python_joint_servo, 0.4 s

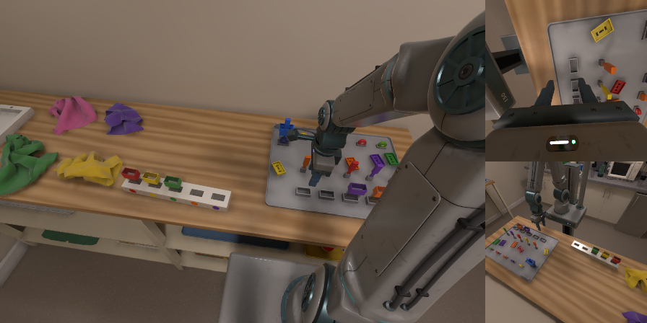R joints 16 10 19 132 -4 39 -82, 405 11 1015, -1 1 -100, 100 -3 -1, 48. Torso joints 569. Base. Camera -3 161 1573, 60 9 -79, 15 -99 0
arm.servo_j([0.280, 0.171, 0.329, 2.305, -0.075, 0.682, -1.433])
arm.gripper.move(0.048)
torso.move(0.569)
base.move(0.000, 0.000, 0.000)

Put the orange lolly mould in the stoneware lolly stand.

arm.servo_j([0.474, 0.200, 0.238, 2.242, -0.059, 0.705, -1.740])
